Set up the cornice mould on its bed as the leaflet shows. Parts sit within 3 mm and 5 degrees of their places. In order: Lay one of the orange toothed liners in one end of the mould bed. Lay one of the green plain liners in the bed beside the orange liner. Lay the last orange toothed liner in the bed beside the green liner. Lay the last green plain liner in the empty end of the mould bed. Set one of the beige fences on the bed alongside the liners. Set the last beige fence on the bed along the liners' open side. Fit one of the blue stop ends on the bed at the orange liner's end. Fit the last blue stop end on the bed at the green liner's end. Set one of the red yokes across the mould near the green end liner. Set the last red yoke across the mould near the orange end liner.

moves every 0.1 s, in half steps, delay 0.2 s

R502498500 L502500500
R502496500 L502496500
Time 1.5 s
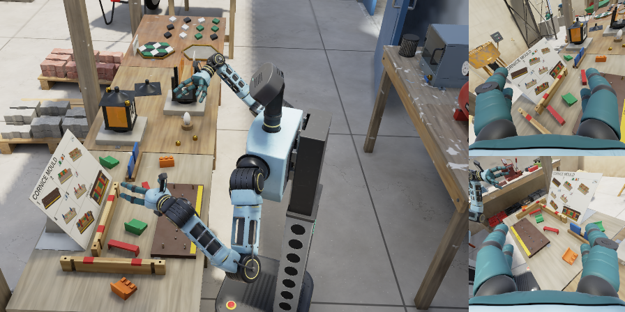C538 R461754685448535422424522561112t519434631i519566631m481566631r481434631e544784706 L433751530438523575577533554112t519566631i519434631m481434631r481566631e516797488

R502488500e500490500 L502488500e500490500
R502478500e500478500 L502476500e500478500
R502466498e500466500 L502466500e502464502
R504454498e500456500 L504454500e500456500
R504442498e498448502 L504444498e496448496
R502438500e496444502 L502438498e494444494
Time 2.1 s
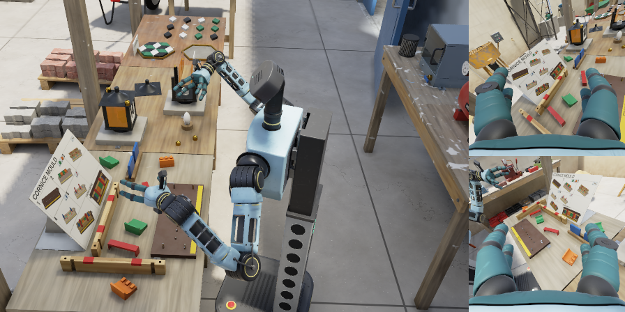C538 R460750685448535422424522560112t519434631i519566631m481566631r481434631e544779707 L433747530438524575577533554112t519566631i519434631m481434631r481566631e516792487

R502440500e496444502 L502440498e494444496
R502444500e498446500 L502444500e498446498
R502446500e500448500 L502446500e500448500
R502446500e500448500 L502446500e500448500
R502446500e500448500 L502446500e500448500
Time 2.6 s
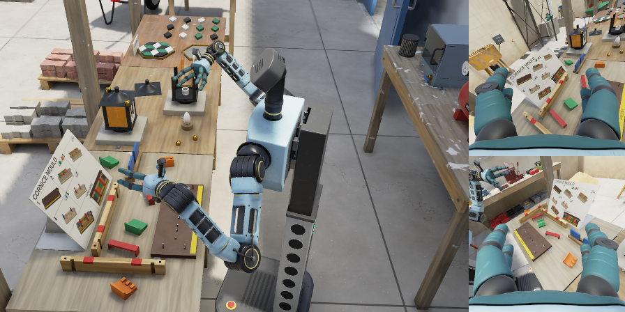C538 R461737685448535422424522560112t519434631i519566631m481566631r481434631e543767707 L433734530438524575578533554112t519566631i519434631m481434631r481566631e515780487

R502450500e500450500 L502450500e502448500
R502448500e500450500 L502448500e500448500
R502450500e500450500 L502450500e502450502
R504448498e500448500 L504448498e500448502
R504446498e500448500 L504448498e500448500
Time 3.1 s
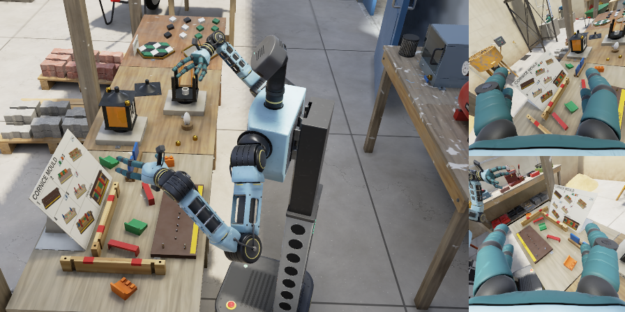C538 R460726685448535422424522560112t519434631i519566631m481566631r481434631e543755707 L433723530438524575578533554112t519566631i519434631m481434631r481566631e515768487

R504448500e500450500 L504448500e500450500
R502448500e498450500 L502450500e500450500
R502450500e500450500 L502450500e500450500
R502448500e498450500 L502448500e500448500
R502448500e500450500 L502448500e500448500
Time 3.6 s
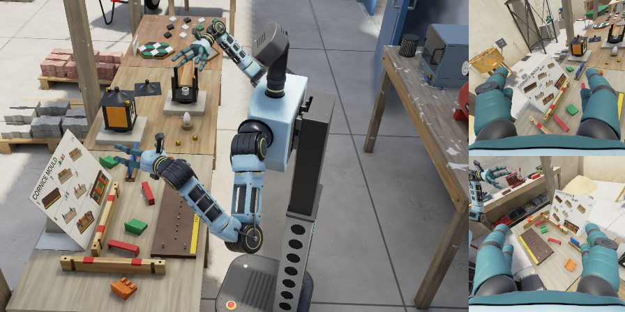C538 R461715685448535422424522560112t519434631i519566631m481566631r481434631e543744707 L433712530438524575577533554112t519566631i519434631m481434631r481566631e515757487

R502448500e500448500 L502446500e500448500
R502448498e500448500 L502448498e500448500
R502450498e500450500 L502450498e500450502
R504456498e502454498 L504456498e504454504
R504466500e504460496 L504466500e508460506
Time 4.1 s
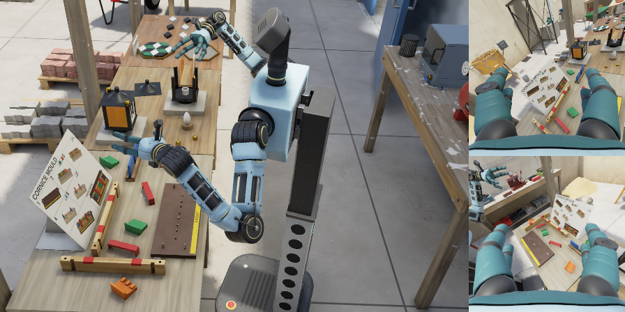C538 R460703685448535422424522560112t519434631i519566631m481566631r481434631e543733707 L433700530438524575577533554112t519566631i519434631m481434631r481566631e515746487

R504478500e504474498 L504478500e506474504
hold
hold
hold
hold
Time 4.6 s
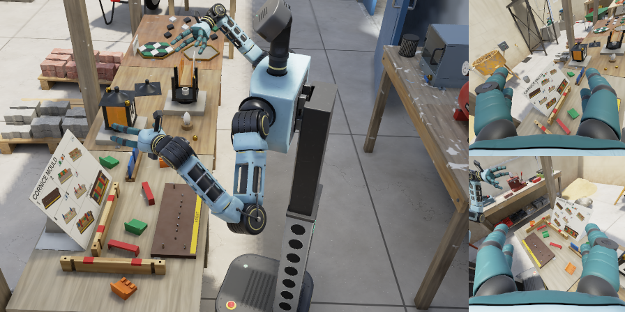C538 R461698685448535422424522560112t519434631i519566631m481566631r481434631e544728707 L434695530438524575577533554112t519566631i519434631m481434631r481566631e516741488

R502496498498500500500
R500490492490502502500
R495480484478504505500e508508496
R489470474464506506500e516510495 L502498500
R485458471450508504500e522514495
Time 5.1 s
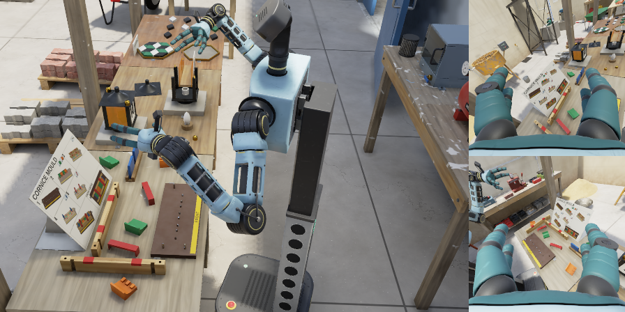C538 R460697684448532421424524560112t519434631i519566631m481566631r481434631e544729706 L433695530438524575578533554112t519566631i519434631m481434631r481566631e516741488

R485448471434512503500e526520491
R483436479418514500500e534526488
R482430495404518496500e539528484
R479434519389520487500e545528482
R476448547375524478500e553530480
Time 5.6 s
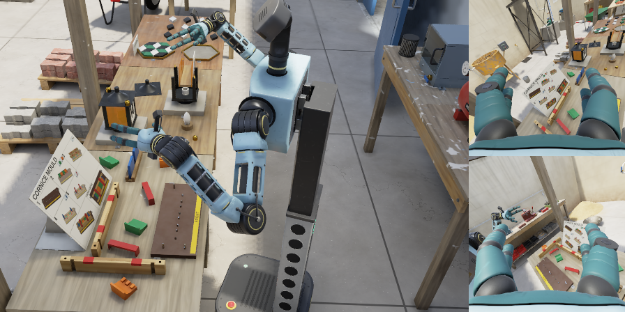C538 R456686678441495420428548550112t519434631i519566631m481566631r481434631e550732704 L433695530438524575578533554112t519566631i519434631m481434631r481566631e516741488

R471474575362526468500e559528477
R467516602356528456500e563526475
R463568622351532445500e565522475
R470628631349536435500e569518473
R484686633351544427500e571512475
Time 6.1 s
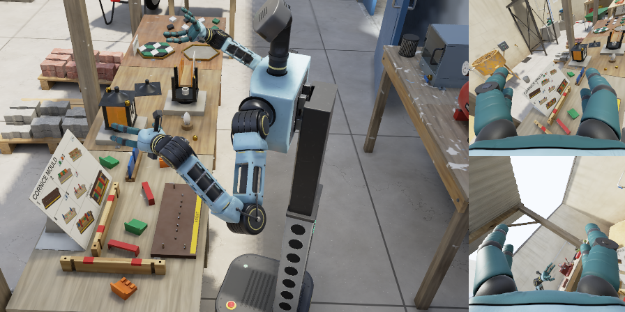C538 R449679693422450463448585493112t519434631i519566631m481566631r481434631e563737700 L433695530438524575578533554112t519566631i519434631m481434631r481566631e516741488

R511736622356550418500e571504475
R546768598364554414500e569498477
R585784564374558412500e569492479
R623782530384562411500e565486481
R654766499396564413500e561482483
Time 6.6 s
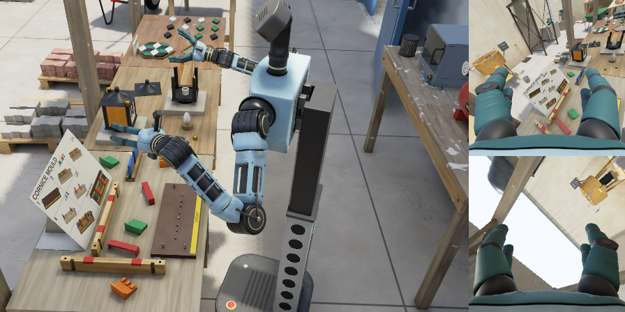C538 R449724721404500529476556421112t519434631i519566631m481566631r481434631e578739695 L433695530438524575578533554112t519566631i519434631m481434631r481566631e516741488

R675736474410562416500e557480483
R682696458424558421500e549480486
R676654450439552429500e542480488
R658612451451546438500e532482491
R628576458466536449500e524486495
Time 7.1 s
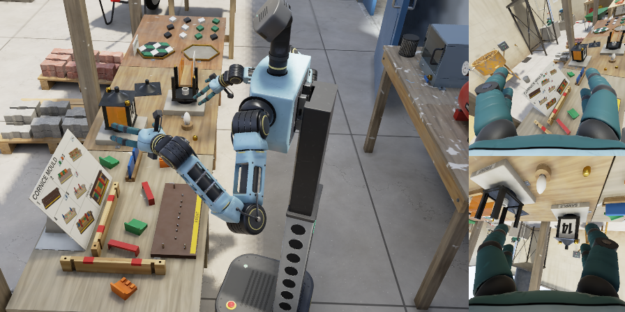C538 R484778719445575537456512411112t519434631i519566631m481566631r481434631e591735690 L433695530438524575578533554112t519566631i519434631m481434631r481566631e516741487

R591548468476524463500e514490497
R553526482487514477500e506494500
Re500496502
hold
R502500500
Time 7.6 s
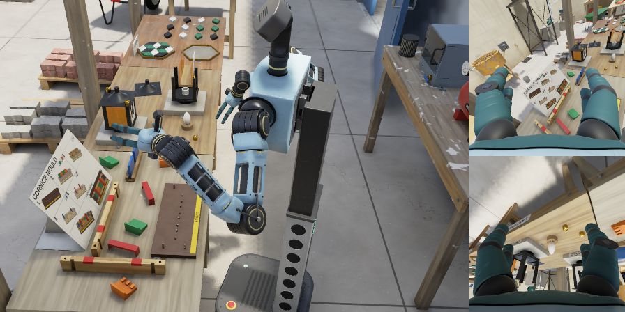C538 R506792711477593528441509420112t519434631i519566631m481566631r481434631e594733689 L434695530438523575577533554112t519566631i519434631m481434631r481566631e516741488

hold
hold
B500500502
B500501509
B499502520
B498503532
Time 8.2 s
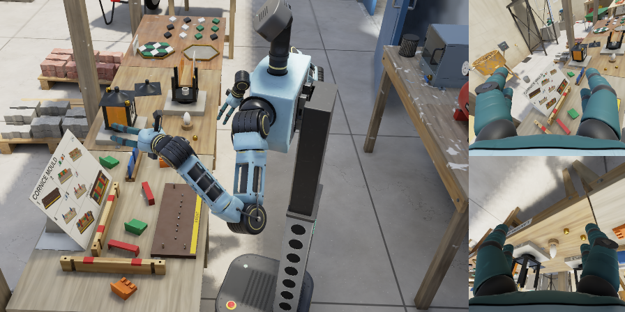C538 R506793710479594527441510420112t519434631i519566631m481566631r481434631e593733689 L434695530438524575577533554112t519566631i519434631m481434631r481566631e517741487

B498504543
B498505552
B497505560
B496506567
B496506573
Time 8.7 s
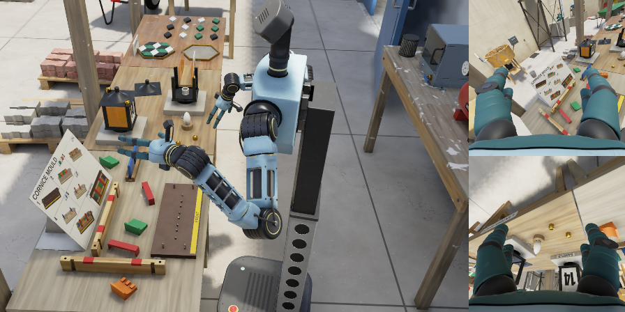C538 R489793700475594524453510412112t519434631i519566631m481566631r481434631e576733692 L444695511427524565569533565112t519566631i519434631m481434631r481566631e535741480

B496507578
B496507580
B496507581
B496507580
B496507577
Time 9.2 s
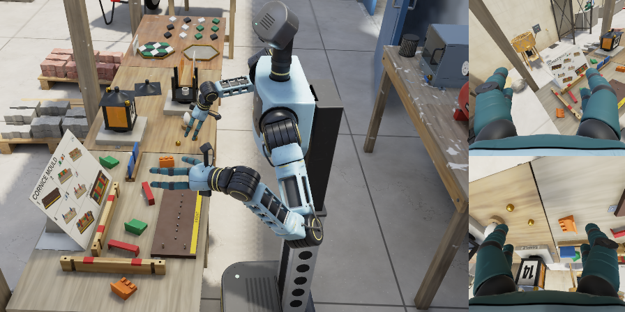C538 R461792674469594516479510403112t519434631i519566631m481566631r481434631e547733690 L471695479412524542548533581112t519566631i519434631m481434631r481566631e567741475

B497507573
B497506567
B497505560
B497504551
B498504542
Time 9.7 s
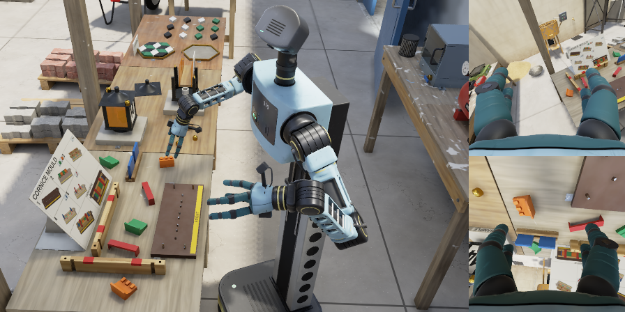C538 R443792642466594507506510401112t519434631i519566631m481566631r481434631e521733681 L504695457404523517524533591112t519566631i519434631m481434631r481566631e597741479

B499503531
B499502520
B499501509
hold
hold
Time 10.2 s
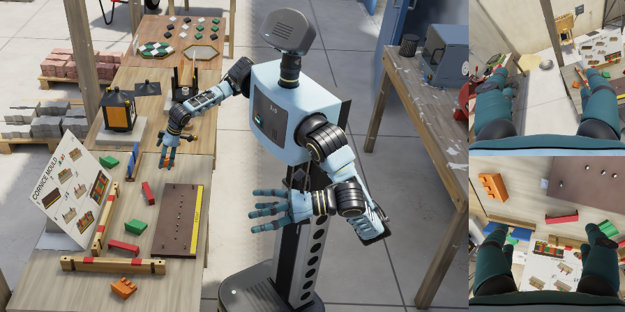C538 R437792626466594503518510402112t519434631i519566631m481566631r481434631e512733676 L520695450403523505513533593112t519566631i519434631m481434631r481566631e608741482

hold
hold
hold
R499506514498500496500t500504500i500496500m500496500r500504500
R495514530496500492500t500512500i500488500m500488500r500512500
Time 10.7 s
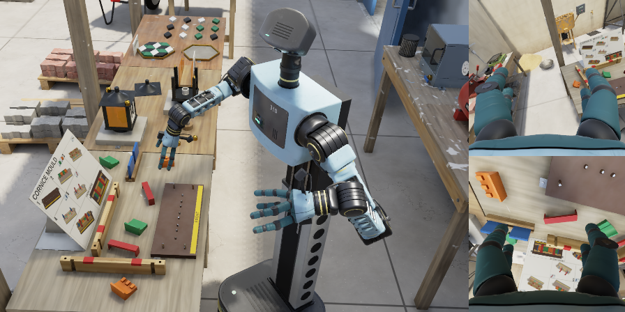C538 R437792626466594503518510402112t519434631i519566631m481566631r481434631e512733676 L520695450403524505513533593112t519566631i519434631m481434631r481566631e608741482

R490526552491500486500t500512500
R487536571489500480500t500511500i500489500m500489500r500511500
R486546587485500477500t500503501i500495501m500495501r500505501
R486552599483498473500t500518500i500471500m500471500r500528500
R487554601483498475500t500503499i500497499m500497499r500503499
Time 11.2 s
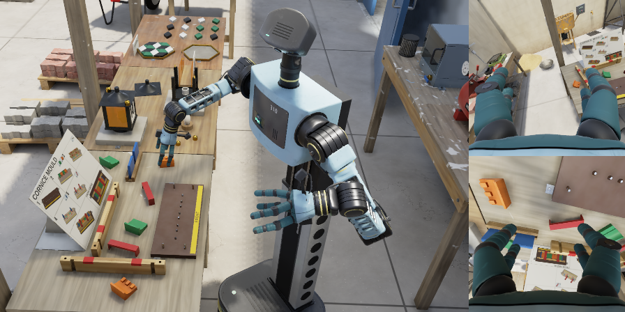C538 R435799637476597497519501402088t519448632i519553632m481553632r481447632e513730677 L520695450403523505513533593112t519566631i519434631m481434631r481566631e608741482

R489552601483498475500t500499499i500502499m500502499r500498499
R492548594483500479500t500494499i500510498m500510498r500491498
R496544588483500479500t500497500i500505499m500505499r500495499
R498540582485500483500
R499536574487500485500
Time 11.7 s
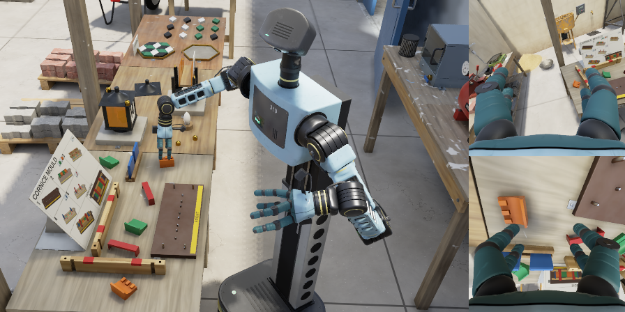C538 R433810658495598482519484403081t519451631i519548631m481548631r481452631e507729678 L520695450403524505513533593112t519566631i519434631m481434631r481566631e608741482

R503532562489500486500
R504530548492500490500
R503526532494500494500
R503524520498500496500
R502518510
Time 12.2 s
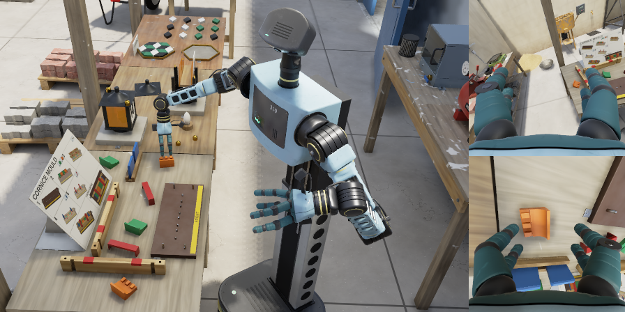C538 R434817671504596473517473405082t519451631i519549631m481549631r481451631e500731674 L520695450403524505513533593112t519566631i519434631m481434631r481566631e608741482

hold
R500504500500500500500
hold
hold
hold
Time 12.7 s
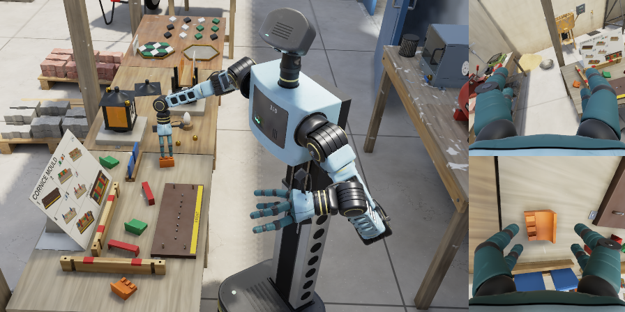C538 R434820672505596473517472405082t519451631i519549631m481549631r481451631e498733673 L520695450403524505513533593112t519566631i519434631m481434631r481566631e608741482

R498516500t500504500i500495500m500495500r500505500
R494534498500500502500
R494550498t500504500
R496554500t500504500i500494500m500494500r500506500
R500550500t500512499i500482499m500482499r500519499
R500538500t500504500i500493500m500493500r500507500
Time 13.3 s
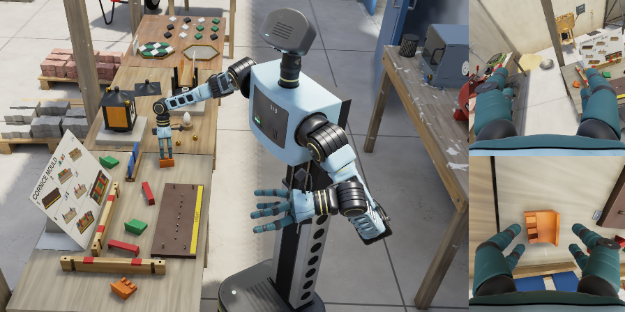C538 R433826672505596472517472406074t519455631i519544631m481544631r481455631e494736668 L520695450403524505513533593112t519566631i519434631m481434631r481566631e608741482

R502524500t500498500i500504500m500504500r500496500
R502514500t500494500i500509500m500509500r500490500
Ri500508500m500508500r500491500
Ri500503500m500503500r500497500
hold
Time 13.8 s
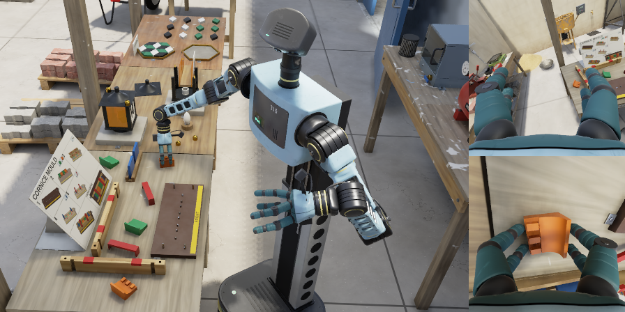C538 R433833672504596473517472405069t519457631i519542631m481542631r481458631e490738664 L520695450403524505513533593112t519566631i519434631m481434631r481566631e608741482

hold
Rt500505500i500495500m500495500r500505500
hold
Rt500506500i500495500m500495500r500505500
Rt500505500i500495500m500495500r500505500
Rt500505500i500495500m500495500r500505500
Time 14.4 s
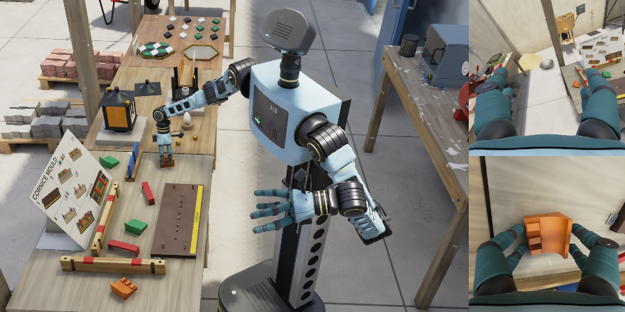C538 R433833672504596473517472405064t519461631i519541631m481541631r481460631e490738664 L520695450403524505513533593112t519566631i519434631m481434631r481566631e608741482

Rt500505500i500495500m500495500r500505500
Rt500500501i500501500m500501500r500505500
Rt500504500i500494500m500494500r500506500
Rt500510499i500484498m500484498r500514498
Rt500516496i500475495m500474495r500522495
R502490500t500516497i500474495m500474495r500524495
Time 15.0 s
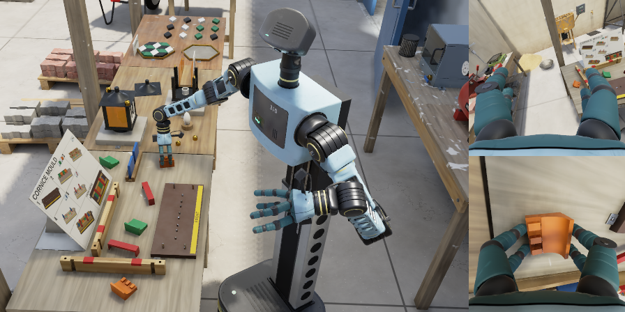C538 R433833672504596473517472405058t519464631i519538631m481538631r481464631e490738664 L520695450403524505513533593112t519566631i519434631m481434631r481566631e608741482

R502474500i500476495m500476495
R502460498502502500500
R502458494502504500500
R501462482506512502500
R500466466512522503500
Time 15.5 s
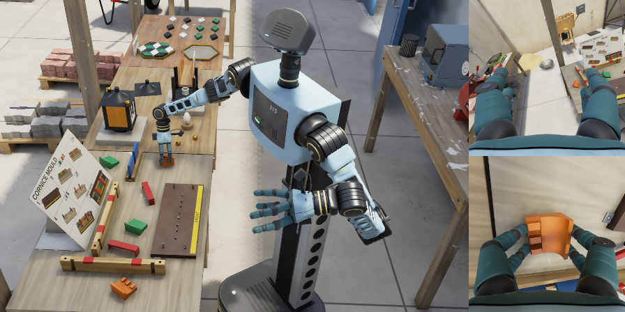C538 R433829672504596474517473405054t519465631i519536631m481536631r481465631e494736668 L520695450403524505513533593112t519566631i519434631m481434631r481566631e608741482

R504470448516534505500
R505474432520546507500
R508478420519556511500
R512476413515564513500
R518474411509568514500
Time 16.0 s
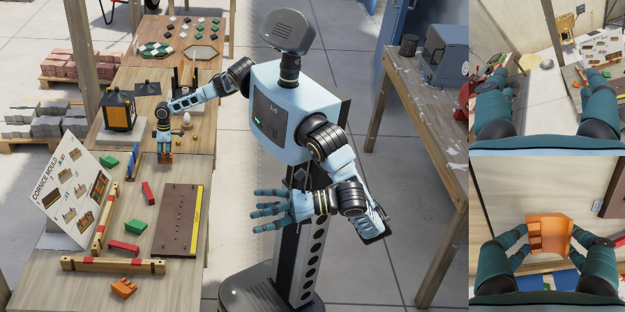C538 R433822662497599485495485401054t519465631i519536631m481536631r481465631e504734674 L520695450403524505513533593112t519566631i519434631m481434631r481566631e608741482

R524472411503568512500e555532481
R530472411497570512500
R534472412495570512500
R536474414490570510500
R538478414488570509500
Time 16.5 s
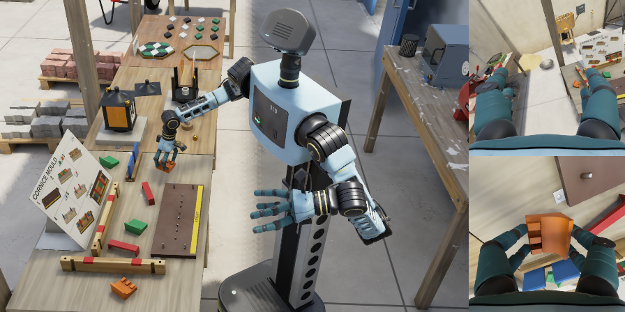C538 R437817643482598496449487415054t519465631i519536631m481536631r481465631e516740670 L520695450403524505513533593112t519566631i519434631m481434631r481566631e608741482

R542484414486568507500
R546490414484568505500
R548494416484568503500
R552496414484568501500
R550496418486564499500
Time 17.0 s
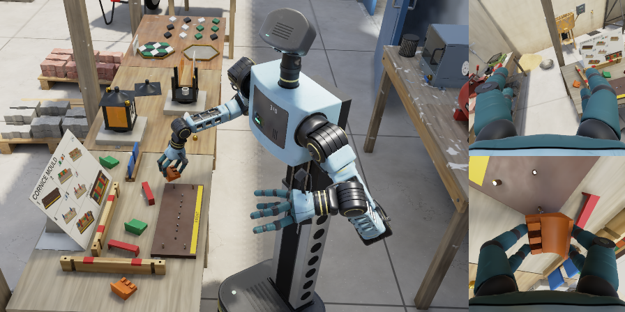C538 R446813625475597499415478453054t519465631i519536631m481536631r481465631e528750656 L520695450403524505513533593112t519566631i519434631m481434631r481566631e608741482

R547498426488558499500
R537502440490548496500
R528510457492534498500
R517514473496522498500
R509512488
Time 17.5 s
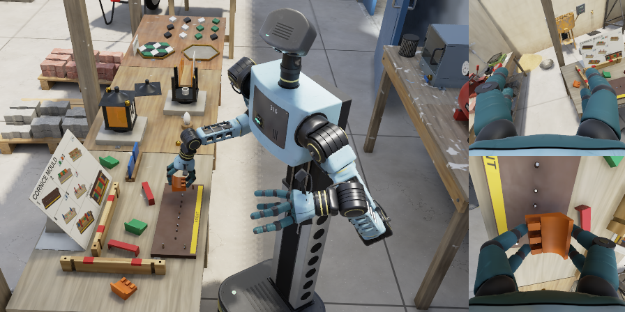C538 R455813608476597501403476497054t519465631i519536631m481536631r481465631e537755641 L521695450403524505513533593112t519566631i519434631m481434631r481566631e608741482

R504506496
R502502500498500500500
R500502502
hold
hold
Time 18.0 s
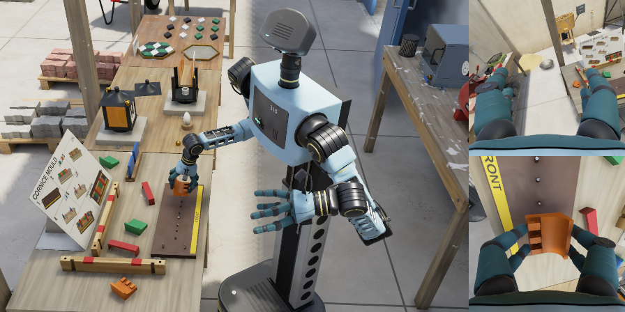C538 R457815606477597501403477504054t519465631i519536631m481536631r481465631e538755638 L520695450403524505513533593112t519566631i519434631m481434631r481566631e608741482

hold
hold
hold
R500498504
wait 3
R502504506500500502500
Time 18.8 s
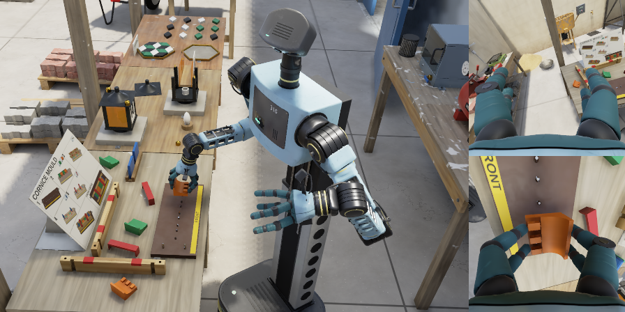C538 R457815606477597501403477504054t519465631i519536631m481536631r481465631e538755639 L521695450403523505513533593112t519566631i519434631m481434631r481566631e608741482

R502510508502500504500
R502516508
R500522506
R500530504
R498538502
R500540500
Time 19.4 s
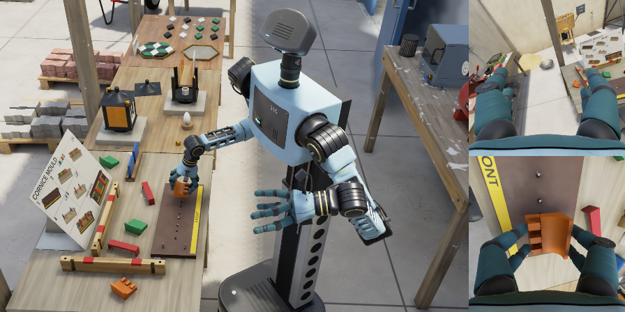C538 R457819607475597502403475503054t519465631i519536631m481536631r481465631e539755639 L521695450403523505513533593112t519566631i519434631m481434631r481566631e608741482

R500536500
R502530502
R502524502
R500518502
R500514502
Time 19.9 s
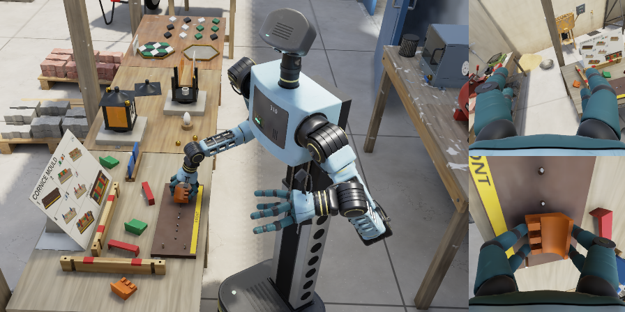C538 R457827607475597502403475503054t519465631i519536631m481536631r481465631e538755638 L520695450403524505513533593112t519566631i519434631m481434631r481566631e608741482

hold
R500504502
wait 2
R500504502t500512498i500482497m500482497r500518497
Rt500504499i500494499m500494499r500506499
Rt500499500i500501500m500501500r500499500
R500500502t500497500i500503500m500503500r500497500
R500488502t500495500i500504500m500504500r500495500
R500472502t500486500i500513500m500513500r500485500
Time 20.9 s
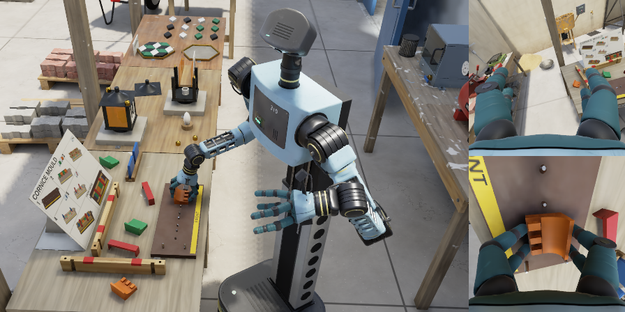C538 R457828607475597502403475503058t519464631i519538631m481538631r481464631e537755638 L521695450403523505513533593112t519566631i519434631m481434631r481566631e608741482

R500452502i500511500m500511500r500487500
R500440500500498500500t500492500i500508500m500508500r500491500
R490434490498490502500m500502500r500497500
R475438479498482502500
R456450464498470502500
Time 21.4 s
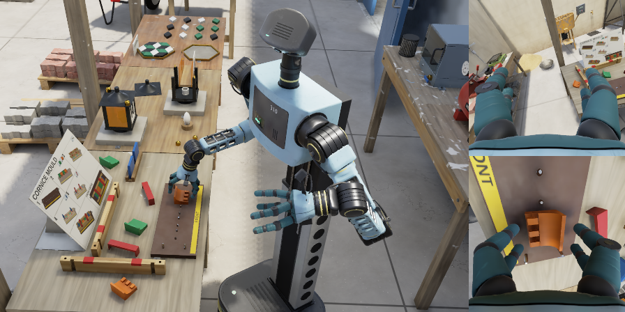C538 R457820607475597501403475503082t519451631i519549631m481549631r481451631e539755639 L521695450403523505513533593112t519566631i519434631m481434631r481566631e608741482

R444466454500462504500
R438478449500456504500
R438486447500454504500
R440492447500454504500
R442496449502454504500
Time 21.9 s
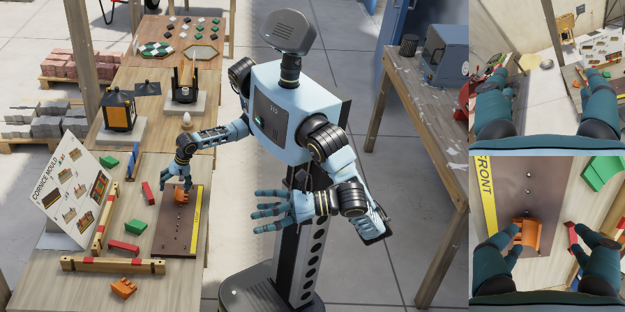C538 R447811598473596495406473479082t519451631i519549631m481549631r481451631e525758640 L520695450403524505513533593112t519566631i519434631m481434631r481566631e608741482

R442504449502456504500
R444508448502454504500
R444512448500454502500
R444514450500454502500
R446516452500456500500
